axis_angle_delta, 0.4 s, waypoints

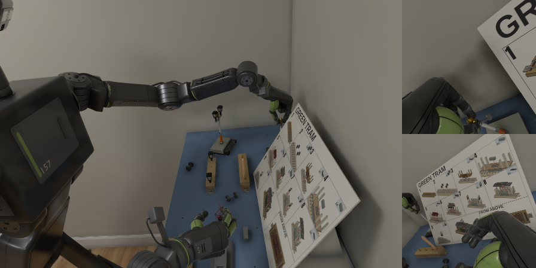R 462 -8 130, -5 94 -35, 100 5 0, 30, tips 15 24 124, 24 69 125, 6 69 126, -10 40 66, -21 39 59. L 667 409 161, 3 7 -100, -96 -28 -5, 0, tips 15 -34 124, 16 -54 125, 6 -44 69, -10 -41 61, -22 -40 55. Base. Camera 571 -480 635, -20 85 -49, 98 14 -14

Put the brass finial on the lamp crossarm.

right position: 0.0 0.0 0.0; gripper: 3.0; thumb: 0.0 0.0 0.0; index: 0.0 0.0 0.0; middle: 0.0 0.0 0.0; ring: 0.0 0.0 0.0; little: 0.0 0.0 0.0
left gripper: 2.1; thumb: 0.0 1.5 0.0; index: -0.1 -1.8 0.0; middle: 0.0 0.0 0.2; ring: 0.0 0.0 0.2; little: 0.0 0.0 0.2
base: 0.0 0.0 0.0
